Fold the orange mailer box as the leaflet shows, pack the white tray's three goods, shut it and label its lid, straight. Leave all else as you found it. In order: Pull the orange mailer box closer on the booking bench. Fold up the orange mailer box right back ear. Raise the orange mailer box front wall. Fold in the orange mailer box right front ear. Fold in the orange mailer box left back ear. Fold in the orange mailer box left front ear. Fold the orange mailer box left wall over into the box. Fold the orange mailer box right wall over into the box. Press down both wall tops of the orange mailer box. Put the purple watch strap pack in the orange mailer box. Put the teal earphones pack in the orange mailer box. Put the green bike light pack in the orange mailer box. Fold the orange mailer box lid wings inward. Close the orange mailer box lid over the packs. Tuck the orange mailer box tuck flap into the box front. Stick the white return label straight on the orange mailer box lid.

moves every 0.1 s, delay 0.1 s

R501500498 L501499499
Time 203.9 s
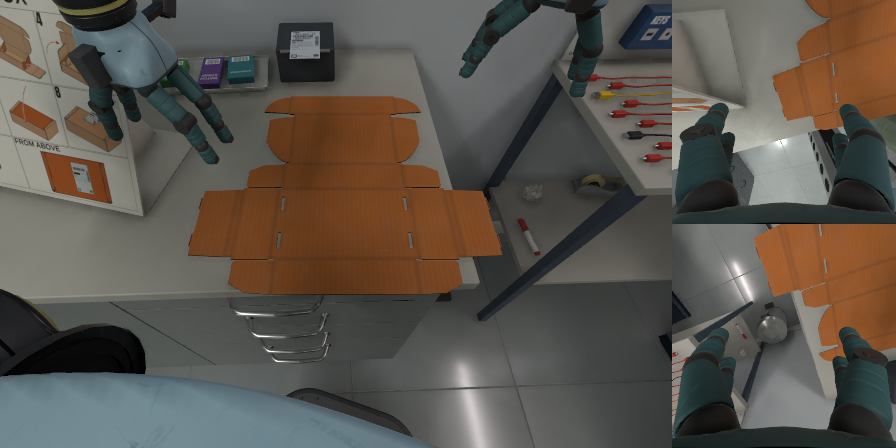C557 R562562350500600500405500530112t519434631i519566631m481566631r481434631e584519278 L451571331500600500595500470112t519566631i519434631m481434631r481566631e390535290 E518557

R501498498 L501497499
R501493498e499494501 L501493498e501492501
R500485498e499487501 L500485498e500485501
R500477498e499478501 L500477498e500477500
R500470498e498473501 L500470498e501471501
R501464498e496470501 L501463499e502467501
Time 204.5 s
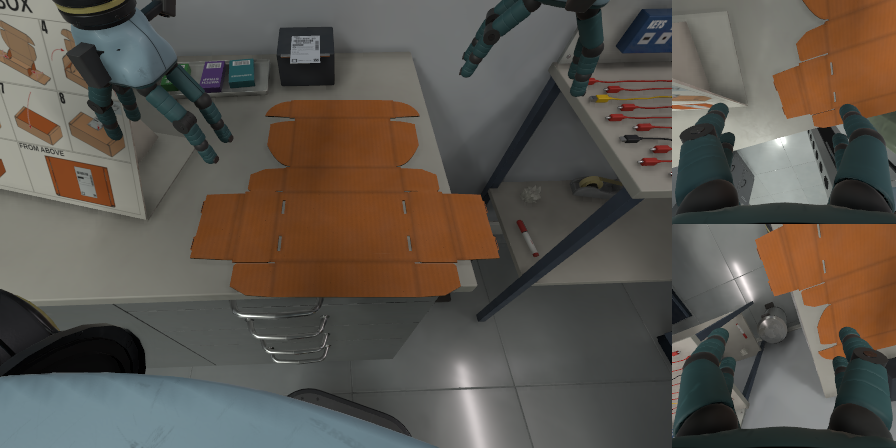C557 R561561350500600500405500530112t519434631i519566631m481566631r481434631e584519278 L451570331500600500595500470112t519566631i519434631m481434631r481566631e390535290 E518557

R501466499e496471501 L501465499e502468501
R501468499e497472501 L501468499e501469501
R501470499e498472501 L501471498e501470501
R501469498e499471501 L501470498e501469501
R501470498e499471501 L501470498e501469501
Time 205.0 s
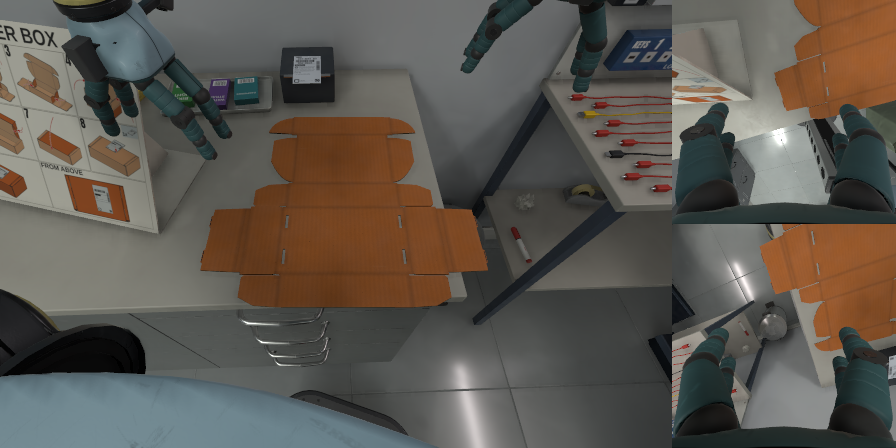C557 R562560350500600500405500530112t519434631i519566631m481566631r481434631e583519278 L451569331500600500595500470112t519566631i519434631m481434631r481566631e390534290 E518557

R501469498e499471501 L500469498e501469501
R501469498e499471501 L500469499e501469501
R501470498e499471501 L500470499e501469501
R500470498e499471501 L501470499e501469501
R500471498e499471501 L501471498e501469501
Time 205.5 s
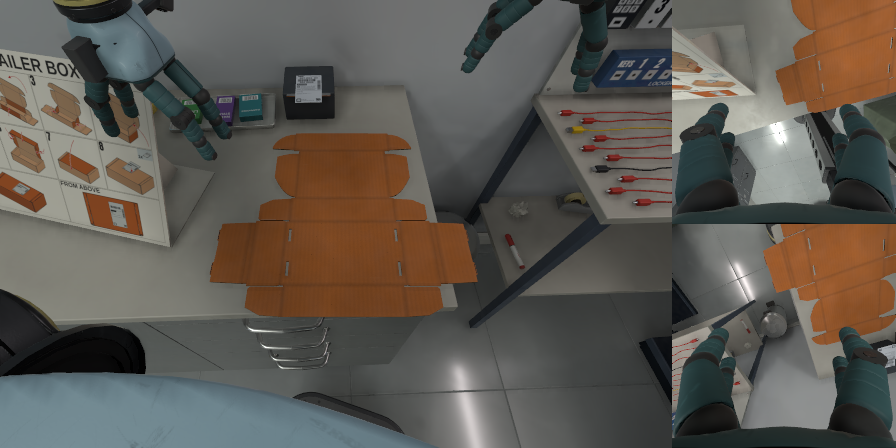C557 R562560350500600500405500530112t519434631i519566631m481566631r481434631e583519278 L451569331500600500595500470112t519566631i519434631m481434631r481566631e390535290 E518557

R501474498e501472501 L501474498e500471501
R501481498e501478501 L501480498e500477500
hold
hold
hold
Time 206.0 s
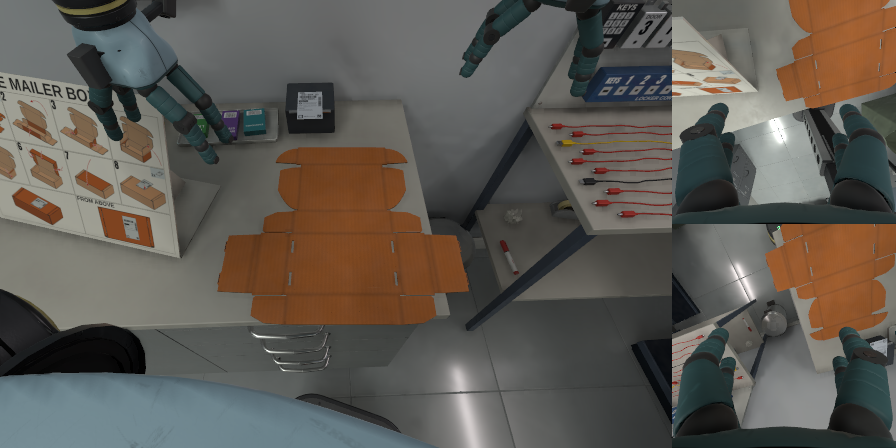C557 R562562350500600500405500530112t519434631i519566631m481566631r481434631e584520278 L451571331500600500595500470112t519566631i519434631m481434631r481566631e390535290 E518557

hold
B499499502
B494494511
B485486527
B476476544
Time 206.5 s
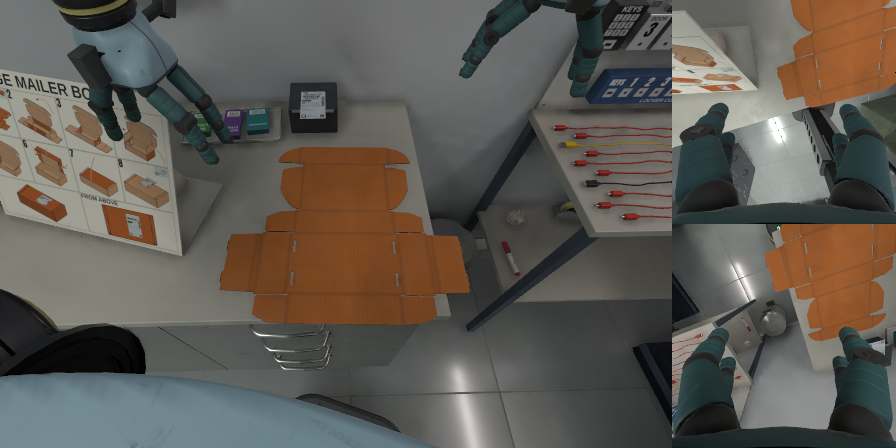C557 R562562350500600499405500530112t519434631i519566631m481566631r481434631e584519276 L452571331500600499595500470112t519566631i519434631m481434631r481566631e390535290 E518557

B468469557
B464464565
B463463567
B466465563
B471470554
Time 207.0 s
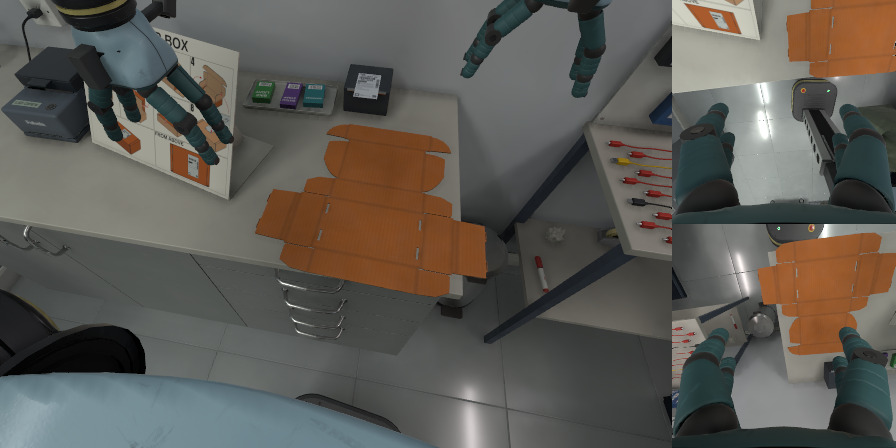C557 R562561350500600500405500530112t519434631i519566631m481566631r481434631e585519279 L452570331500600500595500470112t519566631i519434631m481434631r481566631e391535296 E518557

B479478540
B489488522
hold
hold
hold
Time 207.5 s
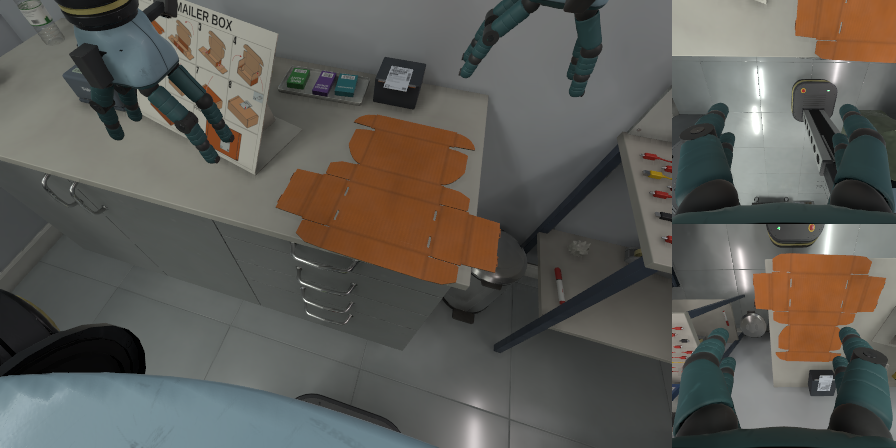C557 R561562351500600500405500530112t519434631i519566631m481566631r481434631e583520279 L451570332500600500595500470112t519566631i519434631m481434631r481566631e390535291 E518557

hold
hold
hold
hold
hold
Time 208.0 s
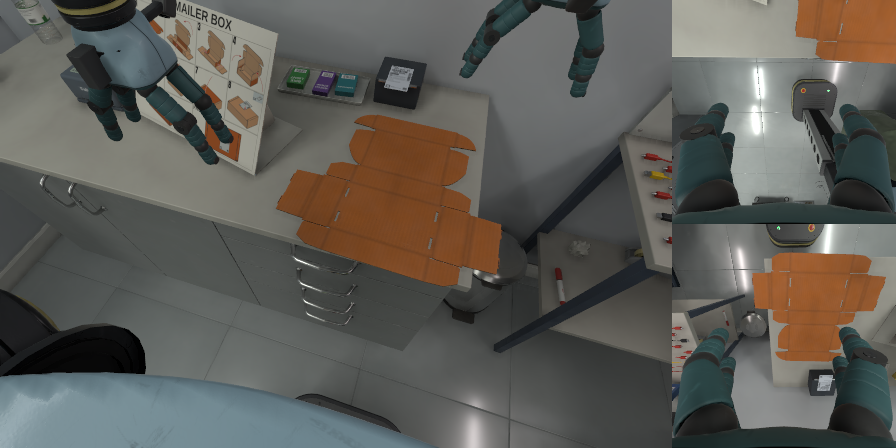C557 R562561350500600500405500530112t519434631i519566631m481566631r481434631e584519278 L451570331500600500595500470112t519566631i519434631m481434631r481566631e390535290 E518557

hold
hold
hold
hold
hold
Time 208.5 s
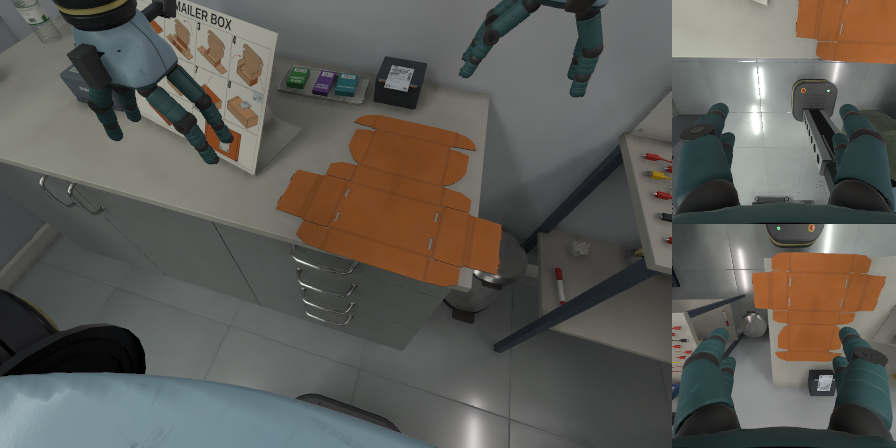C557 R561562350500600500405500530112t519434631i519566631m481566631r481434631e584519278 L451571331500600500595500470112t519566631i519434631m481434631r481566631e390535290 E518557

E498500
E482499
E456498
E435498
E432498
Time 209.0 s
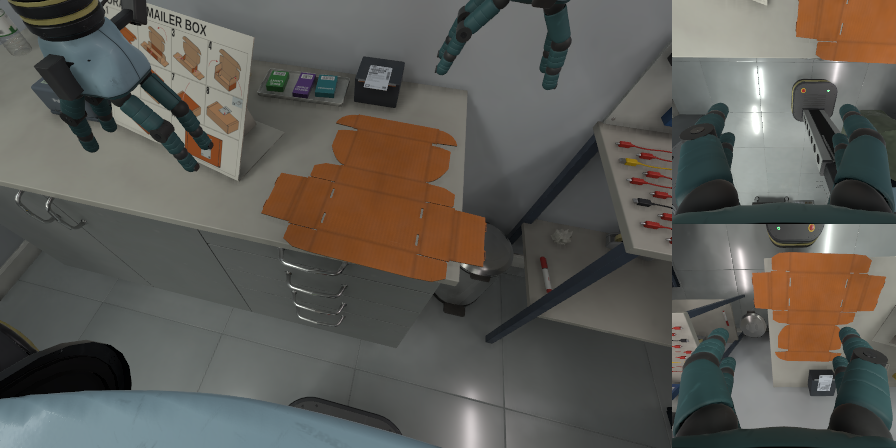C557 R550562356500600500402500521112t519434631i519566631m481566631r481434631e579520286 L442571325500600500598500479112t519566631i519434631m481434631r481566631e385535279 E512557

E451499
hold
hold
hold
hold
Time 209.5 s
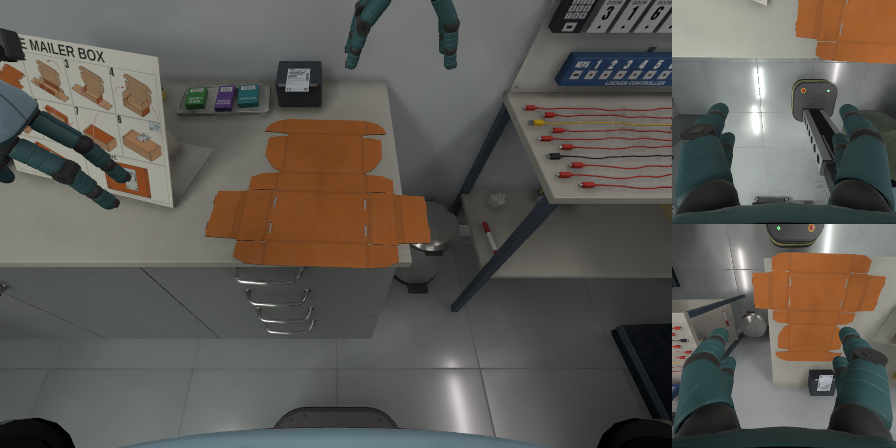C556 R524562363500600500400500500112t519434631i519566631m481566631r481434631e567520300 L425571311500600500600500500112t519566631i519434631m481434631r481566631e379535253 E500556

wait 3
L504500500500500499500
L511502502499501496500
L522505505498502491500
L536509509496503485500
L552512513495503478500
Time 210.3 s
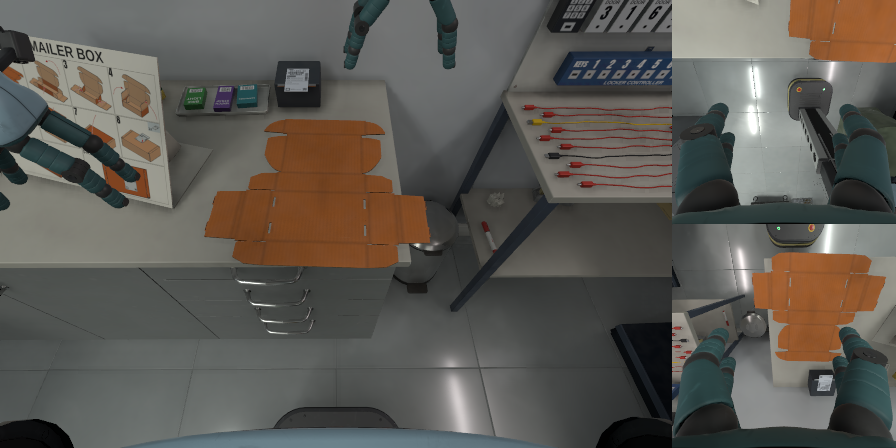C556 R524562363500600500400500500112t519434631i519566631m481566631r481434631e567520301 L429572312506600498600494499112t519566631i519434631m481434631r481566631e379535254 E500556

L567513517493502472500
L582514521492499465500
L595513527491495460500
L606512534489489455500e523501548
L612511543488481452500e529507554
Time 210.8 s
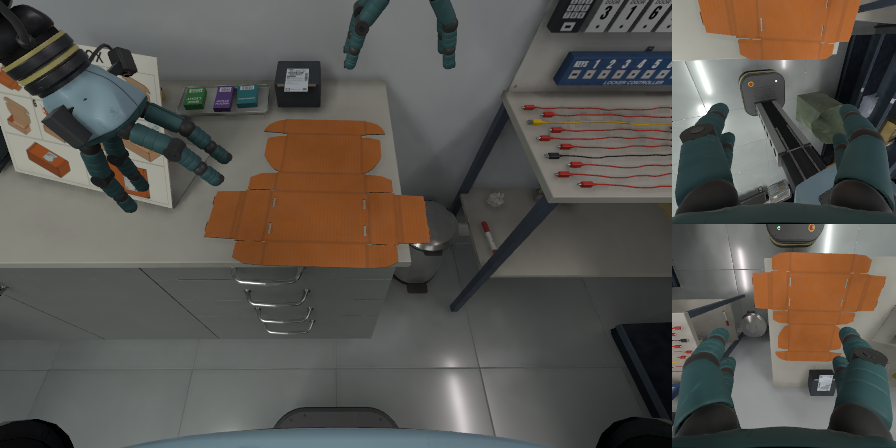C556 R524562363500600500400500500112t519434631i519566631m481566631r481434631e567520300 L458577320544589488590456502112t519566631i519434631m481434631r481566631e384531265 E500556

L614513554485472451500e533518557
L610521565482462454500e539529559
L601536575478452459500e544543558
L587559579474443467500e549557554
L570586576468437477500e553570546
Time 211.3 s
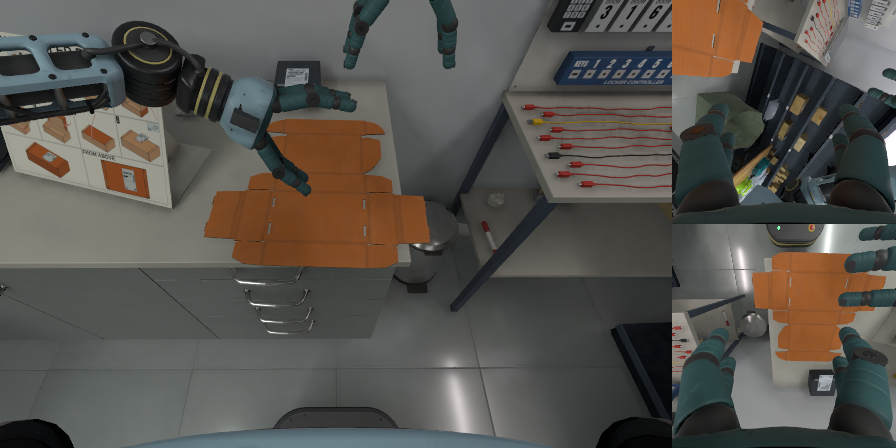C557 R524562363500600500400500500112t519434631i519566631m481566631r481434631e567519300 L501583343589545502540420545112t519566631i519434631m481434631r481566631e397536287 E500556

L549608566461431487500e554576535
L524611558452425492500e551572523
L496595552441421493500e545558514
L473567544434419489500e534540507
L460543529432420485500e526524505
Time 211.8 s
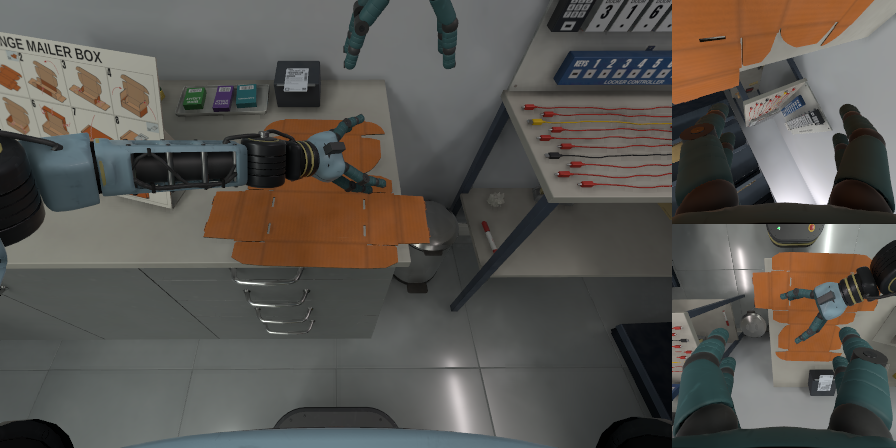C557 R524562362500600500400500500112t519434631i519566631m481566631r481434631e567519300 L515619371568548555460462583112t519566631i519434631m481434631r481566631e417561301 E500556

L457529510434426487500e522511505
L457518491438436494500
L458507479446450504500
L460495472454466512500
L462484471462479516500e516478508
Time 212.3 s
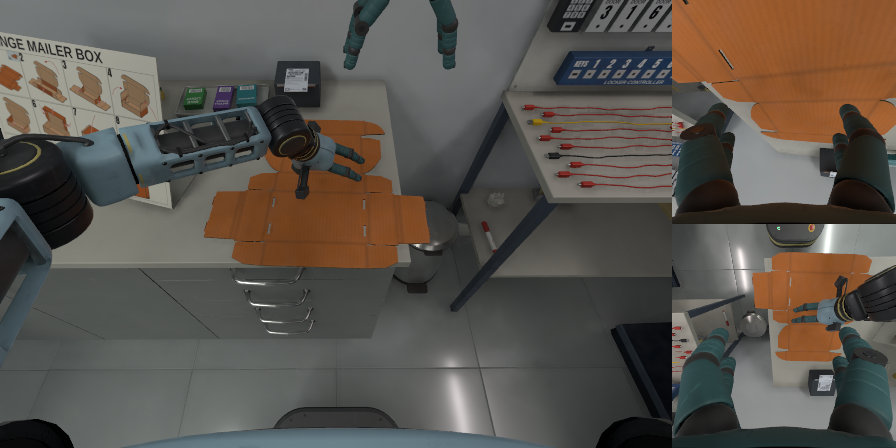C557 R524562362500600500400500500112t519434631i519566631m481566631r481434631e567519300 L497630374525588541404517523112t519566631i519434631m481434631r481566631e425566303 E500556

L466477472468488516500e516476508
L471475475474493515500e514477506
L478476478479496512500e512481504
L484480483484498508500
L491486488490499505500
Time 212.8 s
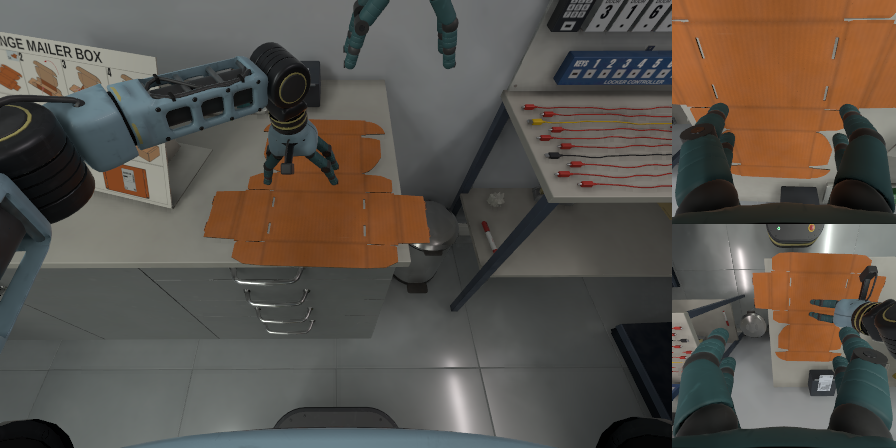C557 R524561362500600500400500500112t519434631i519566631m481566631r481434631e567519300 L485623364503600507400503503112t519566631i519434631m481434631r481566631e429558306 E500556

L495492493
hold
L499498498499500501500
hold
hold
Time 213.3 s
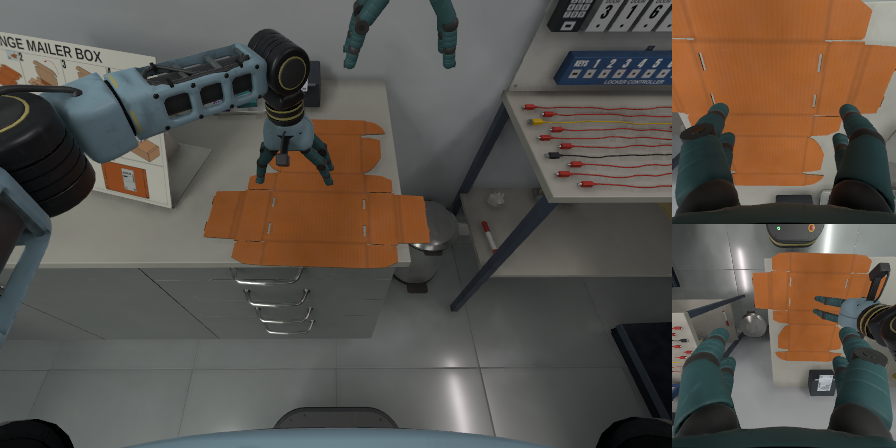C557 R524561362500600500400500500112t519434631i519566631m481566631r481434631e567519300 L483620361500600500400500503112t519566631i519434631m481434631r481566631e430556306 E500556

hold
hold
hold
L500499498
L500499497
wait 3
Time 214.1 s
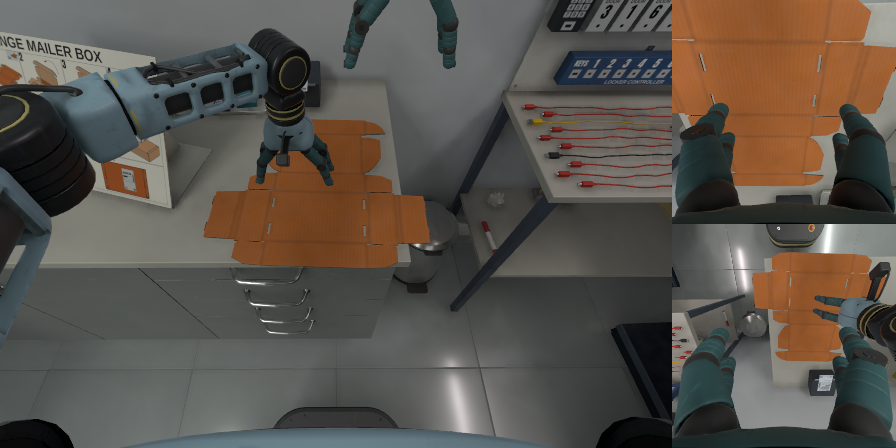C557 R524561362500600500400500500112t519434631i519566631m481566631r481434631e567519300 L483620361500600500400500503112t519566631i519434631m481434631r481566631e430555306 E500556

hold
R499500498500499501500
R494501496500496504500
R486503494499490508500
R477504492499483514500
R470506490500477520500e511510504
R463505488501471527500e516512504
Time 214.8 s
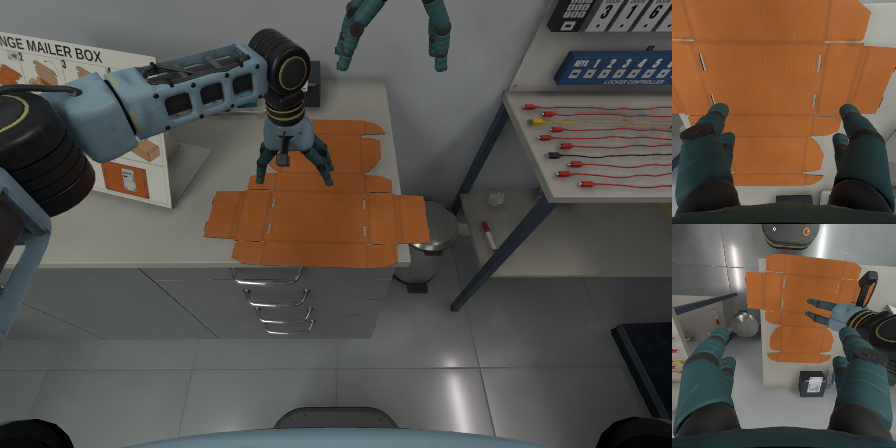C557 R520562361493600499401493491112t519434631i519566631m481566631r481434631e568520300 L483620361500600500400500503112t519566631i519434631m481434631r481566631e430555306 E500556

R459502486504467533500e521515504
R455497484508463539500e525519504
R453488483513462545500e529523503
R454477482519463550500e533526501
R459464483525467554500e536529499
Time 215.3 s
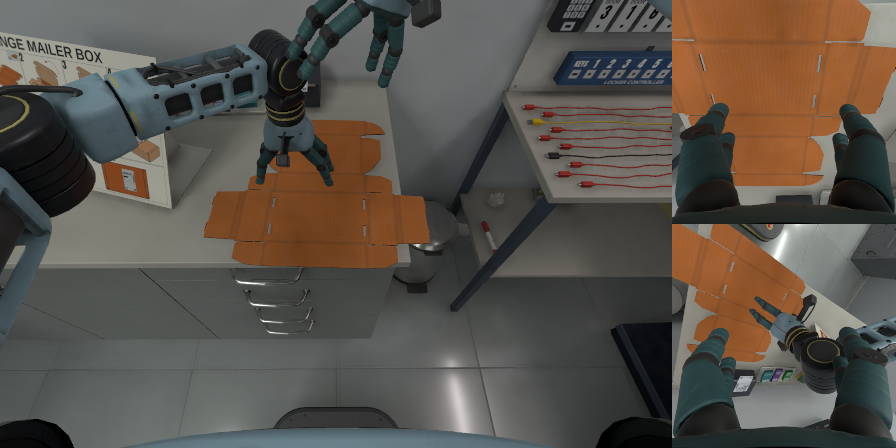C557 R503563356454588492425457449112t519434631i519566631m481566631r481434631e577526301 L483620361500600500400500503112t519566631i519434631m481434631r481566631e430556306 E500556

R468456489532474556500e538531496
R482458501536484555500e539535493
R497469517539497551500e538541492
R508480536535512548500e532546492
R508490554520527547500e518552497
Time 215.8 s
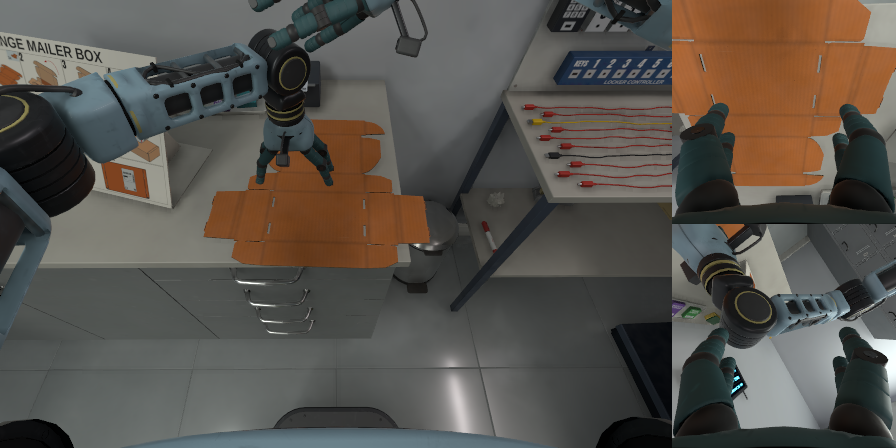C557 R490548354408540496484454412112t519434631i519566631m481566631r481434631e591537300 L483620361500600500400500503112t519566631i519434631m481434631r481566631e430555306 E500556

R507506569499537545500e501556503
R508530579479543539500e488560506
R513564582464545530500e481563504
R520600574455545519500e479563501
R526629558449541507500e479560496
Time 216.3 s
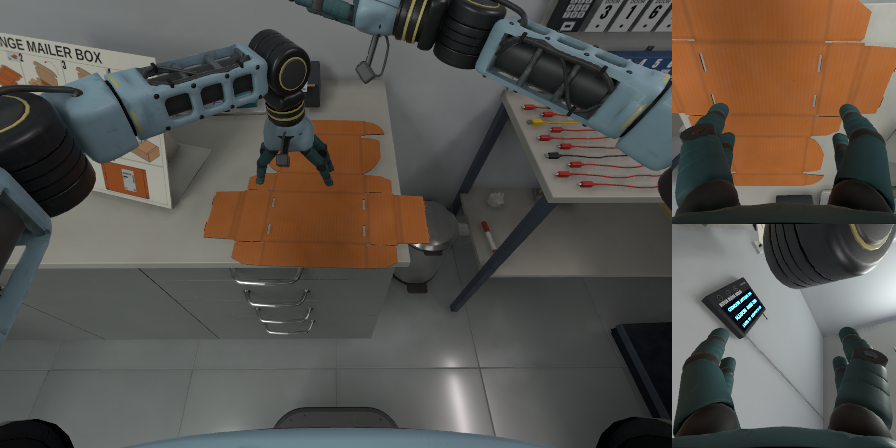C557 R492550381409488540473444421112t519434631i519566631m481566631r481434631e593557300 L483620361500600500400500503112t519566631i519434631m481434631r481566631e430556306 E500556

R527651533445533496500e482556491
R534653507447522486500e488549488
R548630490455510478500e501535485
R562595480466498473500e514519485
R568560473476487474500e523505485
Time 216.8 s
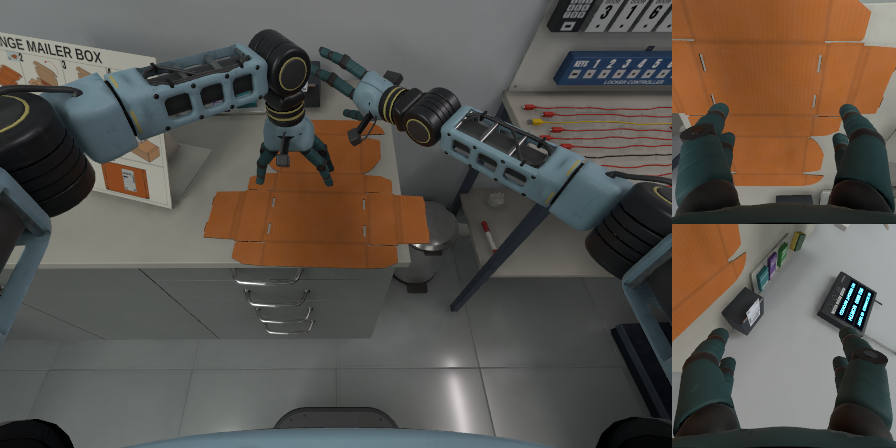C557 R506603396436530571447416488112t519434631i519566631m481566631r481434631e588578297 L483620361500600500400500503112t519566631i519434631m481434631r481566631e430556306 E500556

R564534467484479479500
R556515463490473485500
R546502461494470491500
R538491461498469497500
R531484463501470501500e518495489
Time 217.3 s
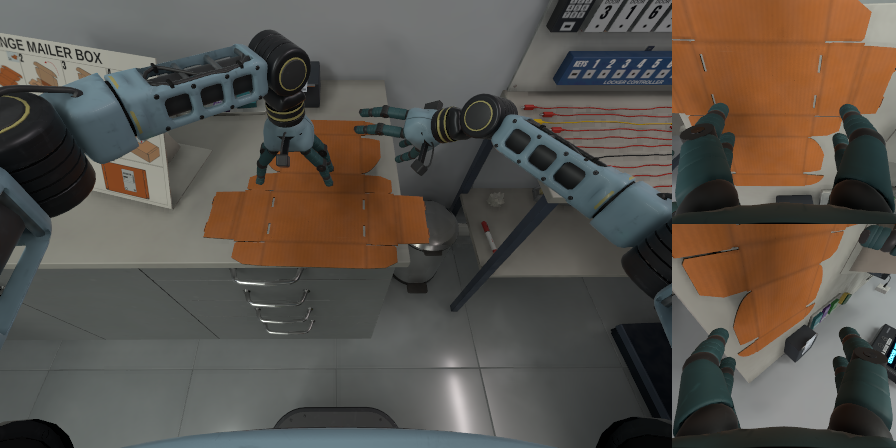C557 R529620384435561545428431490112t519434631i519566631m481566631r481434631e598579290 L483620361500600500400500503112t519566631i519434631m481434631r481566631e430556306 E500556

R525480466504472504500e516493490
R521477470506476506500 L499499499
R517477475506480507500
R513481480506484506500
R508485486505488505500
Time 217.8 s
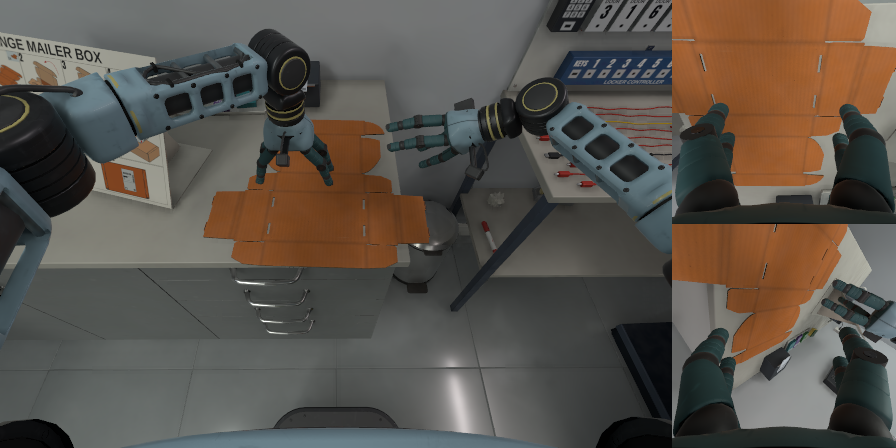C557 R539613371421557521440429463112t519434631i519566631m481566631r481434631e605577286 L483620361500600500400500503112t519566631i519434631m481434631r481566631e430555306 E500556

R505491491
hold
hold
hold
hold
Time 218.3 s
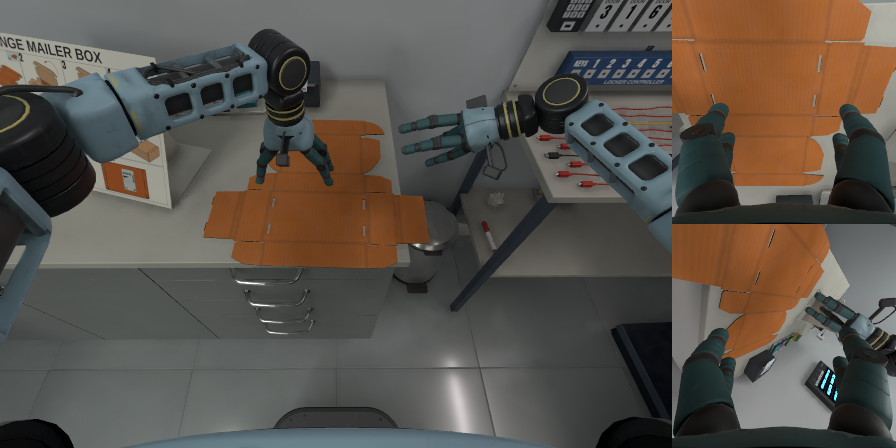C557 R542609367416552515447429454112t519434631i519566631m481566631r481434631e606577284 L483620361500600500400500503112t519566631i519434631m481434631r481566631e430556306 E500556

hold
hold
R498498498
R498498497
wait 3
R499499499
hold
R499501499t500504500i500495500m500495500r500505500 L499501498
R499512499t500512500i500488500m500488500r500512500 L499512498
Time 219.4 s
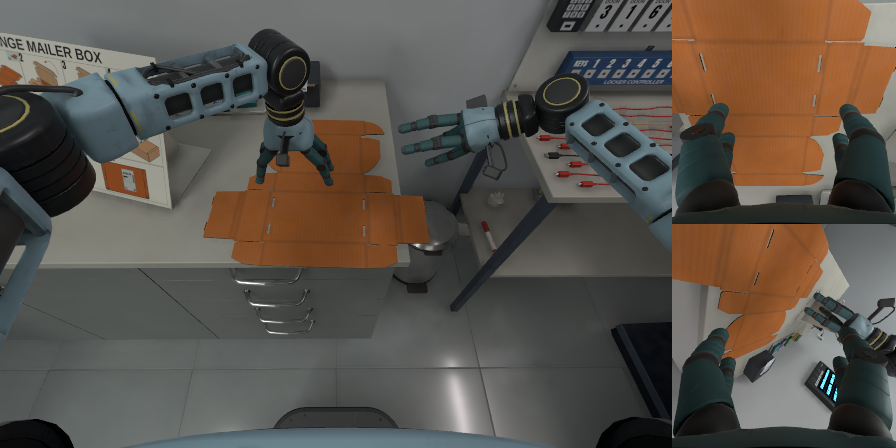C557 R541609367416552515447429454112t519434631i519566631m481566631r481434631e607577284 L483620361500600500400500503112t519566631i519434631m481434631r481566631e430556306 E500556

R499526499t500512500e493507503 L498527498
R499538499t500511500i500489500m500489500r500511500 L498539499
R499543499t500502500i500497500m500497500r500503500 L498543499
R499534498t500512501i500481501m500481501r500519501 L499533499
R499520498t500504500i500496500m500496500r500504500 L499520498
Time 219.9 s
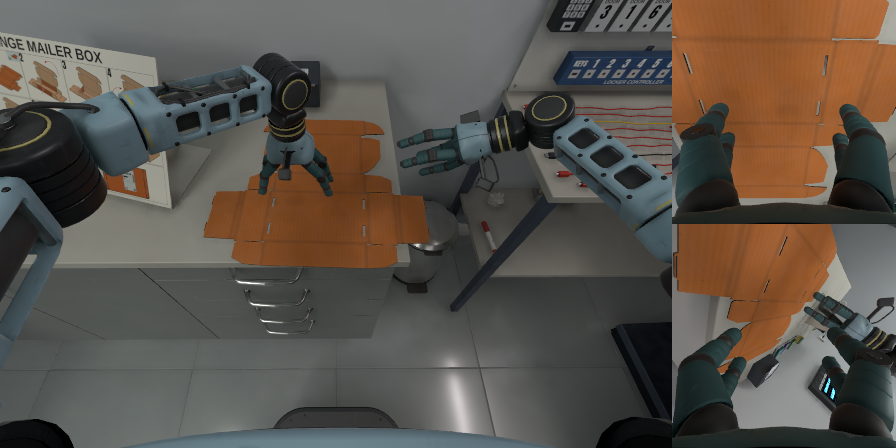C557 R541619367416552515447429454088t519448631i519553631m481553631r481447631e605580285 L483630361500600500400500503112t519566631i519434631m481434631r481566631e431560306 E500556

Ri500498499m500498499r500502499
Rt500498499
hold
hold
hold
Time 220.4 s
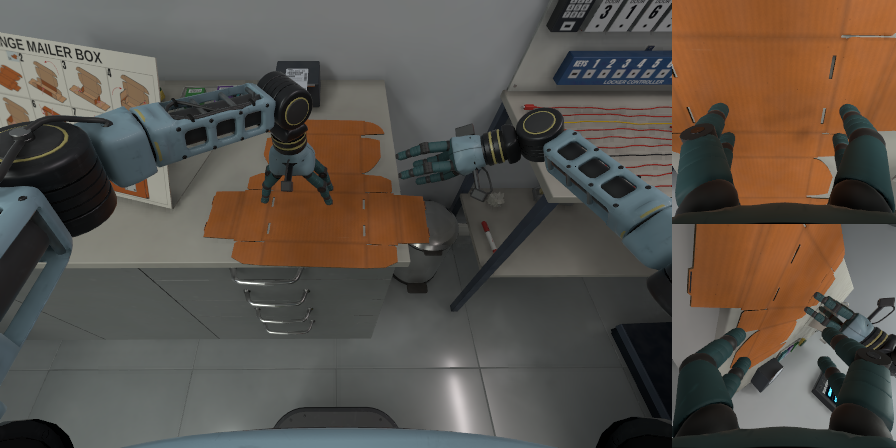C557 R541624367416552515447429454079t519452631i519548631m481548631r481452631e603582284 L483635361500600500400500503112t519566631i519434631m481434631r481566631e432563306 E500556

hold
L498516499
L498531499
L498536499
L499530499
L499519499
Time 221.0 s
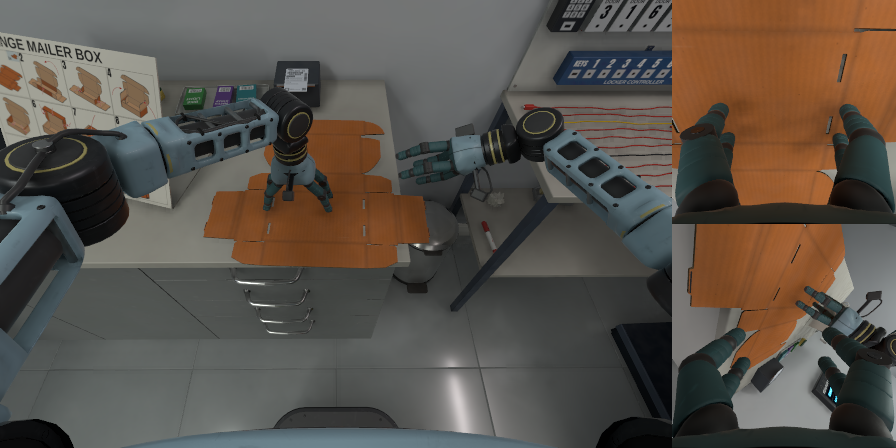C557 R541624367416552515447429454080t519452631i519548631m481548631r481452631e603582284 L482643361500600500400500503112t519566631i519434631m481434631r481566631e434567305 E500556

hold
L499505498500500500500
hold
hold
hold
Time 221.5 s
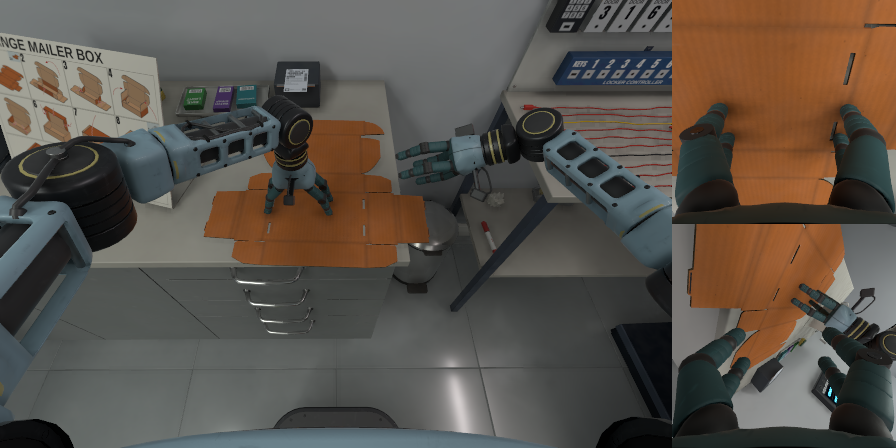C556 R541624367416552515447429454080t519452631i519548631m481548631r481452631e603582285 L482646362500600500400500503112t519567631i519434631m481434631r481567631e435569306 E500556

R499501500 L499505496
R499503500 L501506491e498499500
R499505500 L504506481
R499505499 L507506469t500499501r500498501
R499505498 L509505460499499500500t500498501i500501501
R499505498 L510505455t501497501m500501501
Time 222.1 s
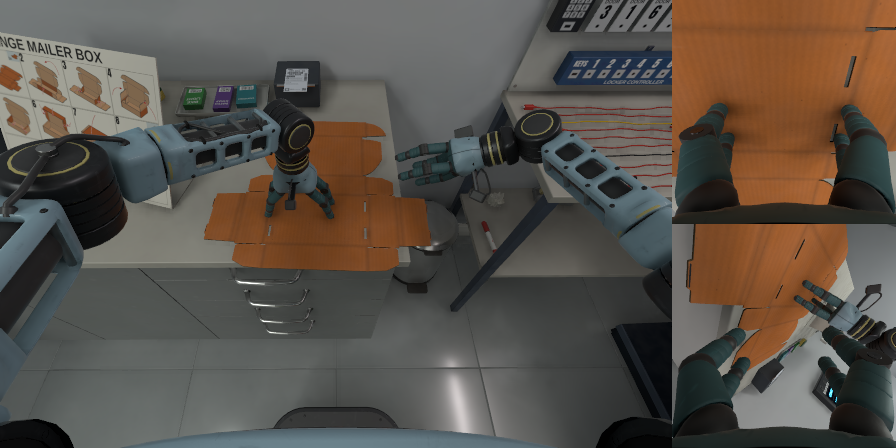C556 R541625367416552515447429454080t519452631i519548631m481548631r481452631e603582285 L483646358500600501400500503112t518568631i519433631m481433631r481567630e432567305 E500556

R499505499 L511505454499499500500
R499505500 L511506454499499500500t501497501i500502501m500502501r500497501
R499506500 L511506455t501497501e489499497
R499506499 L511506455499499500500i500503501
R499505499 L510505454m500503501
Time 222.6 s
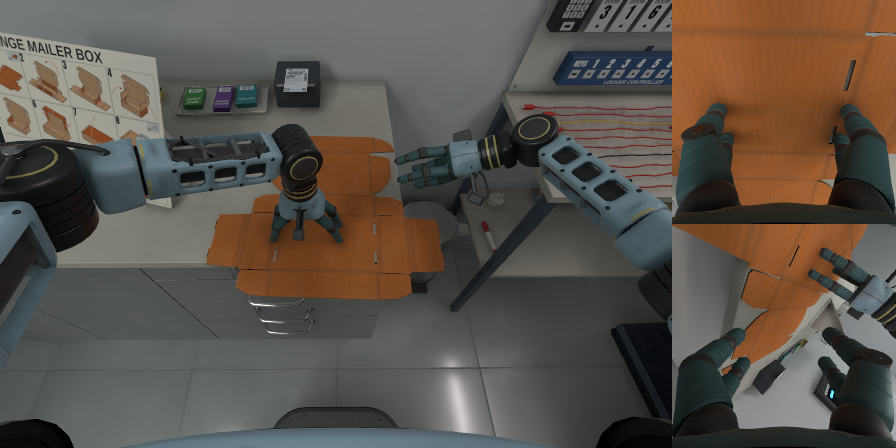C556 R541627368416552515447429454080t519452631i519548631m481548631r481452631e602583285 L488646343500600501400500501112t518567631i519432631m481433631r481567631e425567304 E500556

R500505499 L510505455i500504501
L507505466499499500500t501496502r500496502
Lm500503501
L501505489i500504501
Lm500503501r500495502
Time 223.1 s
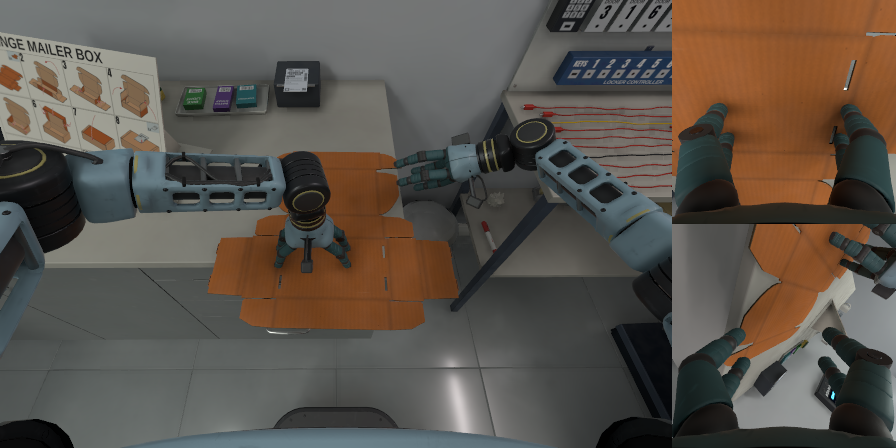C556 R541629367416552515447429454080t519452631i519548631m481548631r481452631e601584285 L491646329500600501400500500112t519567631i519433631m481433631r481567631e423566303 E500556

Lt501495502
Li500504502
R499500498 L499505495500500500500m500504501
R498502498 L499504494506500500500r500494502
R498506498 L499502494513500500500t501494502
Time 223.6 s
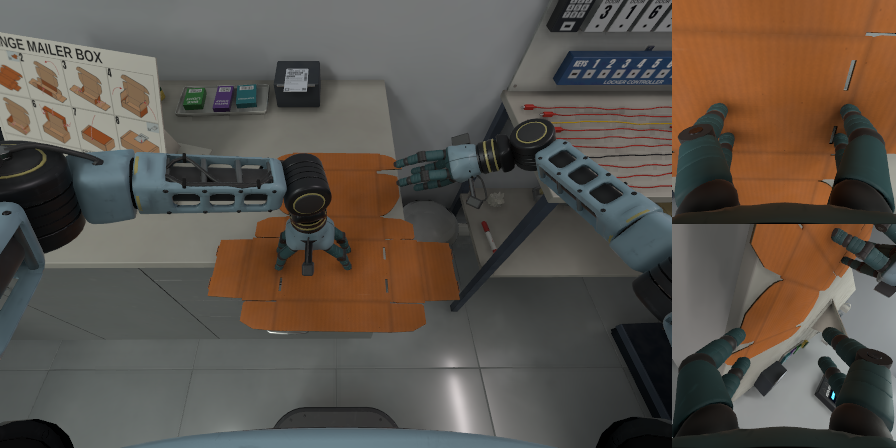C556 R541630367416552515447429454080t519452631i519548631m481548631r481452631e601584285 L492645329500600501400500500112t519567631i519433631m481433631r481567631e423566303 E500556

R497508497 L499502493519500500500i500505502
R497509497500501500500 L499503492522500500500
R496509497 L500503493523500500500t500495501
R495508497 L500504493522500499500t500496501r500496501
R484501497 L500503495516500499500i500506502m500503502
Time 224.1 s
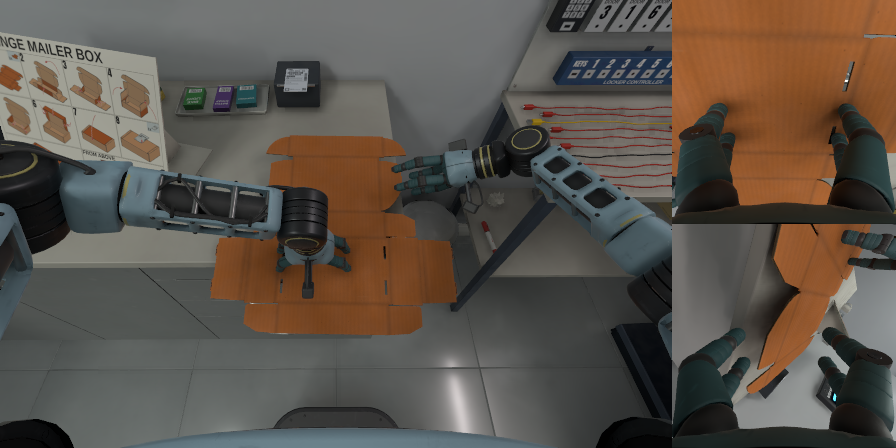C556 R540633367416552516447429454080t519452631i519548631m481548631r481452631e600585285 L491645328499596526400499500112t519564631i519433631m481434631r481565632e421566303 E500556

R472491496 Lr500497501
R462483496e499496504 Lt500498501
R460480495501500500500e499494505 L499503499500500500500m500502501r500498501
R469483494502499500500 L499503501493500500500m500501501
R481486493503498499500 L499503502485500500500t500498501i500504502m500501500r500499500
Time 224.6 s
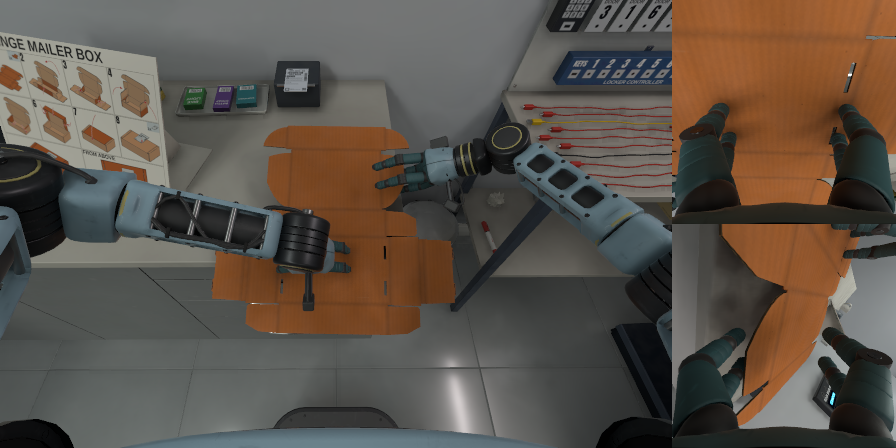C556 R529629366416553516447429454080t519452631i519548631m481548631r481452631e600585286 L492645327500593536400500500112t519565631i519435631m481435632r481564632e420567302 E500556

R492489493504497499500 L499503504478500500500m500501500
R497491494505497499500 L499504505475500500500m500501500
R498492497505496499500 L499505508476500500500t500499500i500502501e511500504
R498491501505496499500r500502501 L499506513479500500500r500499501
R498489508506494499500 L499507521485499500500t500501500r500499501
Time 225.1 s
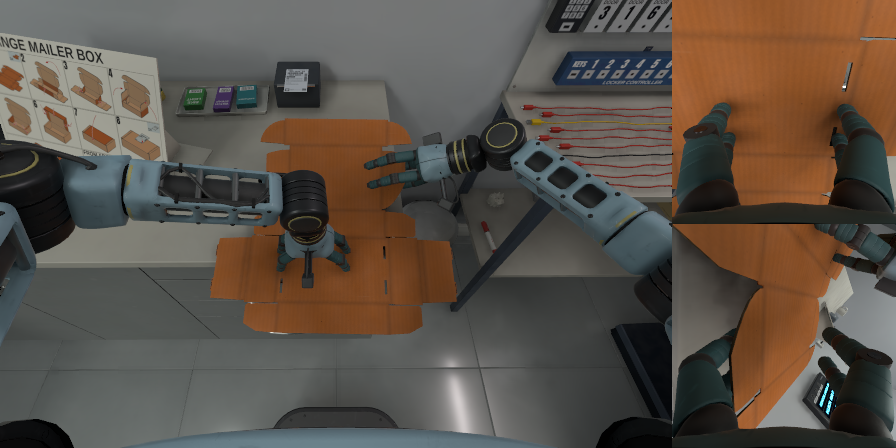C556 R526625364416553516447432448080t519452631i519548631m481548631r481451631e601584286 L491645329500599510400500500112t519564632i519436632m481434631r481565631e421566303 E500556

R498488513507492499500 L499507529i500501500r500499501
R499485511509488498500 L499507533m500501500
R500482504512483498500r500502500 L498507530i500501500m500502501
R501479489514481498500r500503500 L498507520501499500500i500501500r500496502
R502478476514480498500 L498507509504499500500r500496502
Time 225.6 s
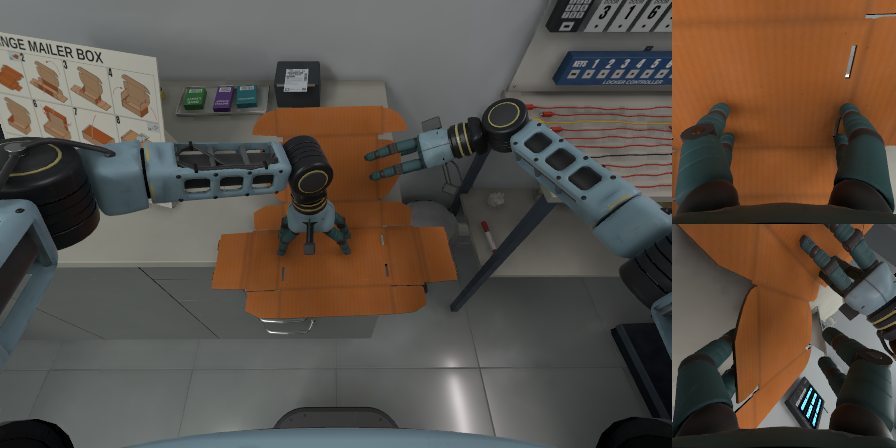C556 R526620367415552509455440434080t519451631i519548631m481548631r481451631e598582289 L492645338500600499400500499112t519566631i519435631m481434631r481568630e427566305 E500556

R502480467514482498500 L498506501511499501500t499499500i500500501r500495502
R502483464513484499500e522494485 L498505498519500501500
R502487463513486499500t500502500r500501500 L498504496524500501500i500500501r500495502
R502491462513488500500r500499500 L499504495526500501500i500501500r500499500
R502495461514490500500t500504501 L499504494527500501500m500499499r500502499
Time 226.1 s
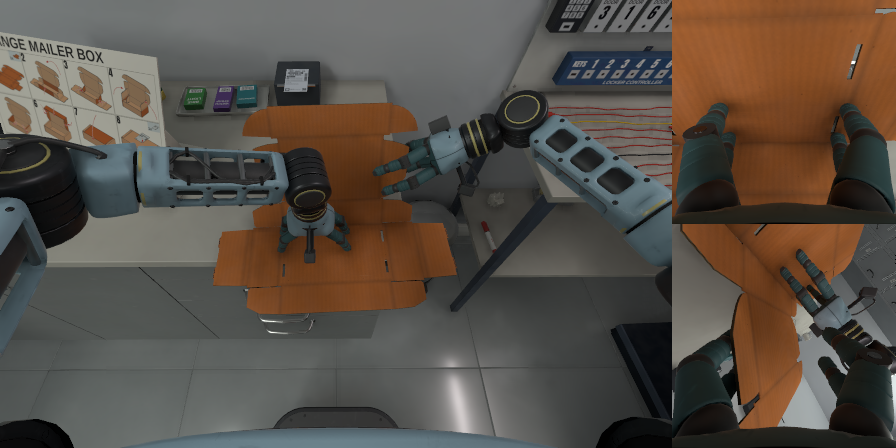C556 R527613354415553501471455415082t519449631i519548631m481548631r481453631e604580286 L491645339500598518400500498112t519566631i519433631m481435632r481563632e425565305 E500556

R501498461513491500500 L499504494528500501500t499499501e498501499
R501501461513491500500t500505501 L499504493528501501500t499499501
R501504461513491500500 L499504493528501501500i500503501
R501508461513491500500t500505500 L499504493528501501500
R501511461513491500500t500505500 L499505493527501501500t500497501i500504502
